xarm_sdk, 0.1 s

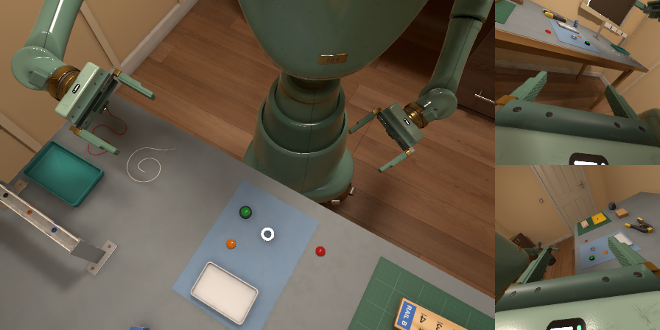R 295 -398 261, 53 83 -16, 80 -56 -22, 110. L 257 111 11, 48 -86 -20, -84 -51 19, 110. Camera 642 -173 795, -42 -2 -91, 4 100 -5
right.set_servo_cartesian([295.0, -397.6, 261.1, -126.2, -74.3, 2.6])
right.set_gripper_position(850)
left.set_servo_cartesian([256.8, 110.8, 11.3, 137.8, -74.0, -17.5])
left.set_gripper_position(850)

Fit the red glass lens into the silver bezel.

right.set_servo_cartesian([295.1, -397.8, 259.7, -125.8, -74.3, 2.2])
left.set_servo_cartesian([256.8, 110.7, 1.0, 137.9, -74.0, -17.6])
